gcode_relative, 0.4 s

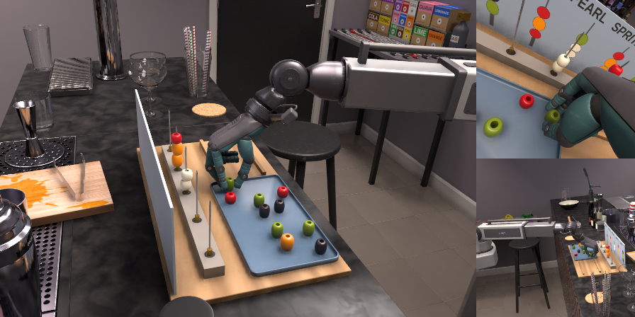R 693 -386 35, 6 13 -99, 90 -44 0, 14, tips 15 31 123, 24 58 122, 6 61 123, -9 32 78, -19 32 70. Base. Camera 1088 220 471, -50 -73 -47, -84 55 4

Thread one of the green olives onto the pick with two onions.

G91 G1 X2.2 Y-0.1 Z18.7 A0.0 B0.0 C0.0 S0.0
M100 (thumb) 0.4 4.9 -1.3
M100 (index) -0.5 -2.8 -0.1
M100 (middle) 0.0 -3.2 -0.7
M100 (ring) -0.2 -0.9 -4.8
M100 (little) 1.8 -1.7 -6.4
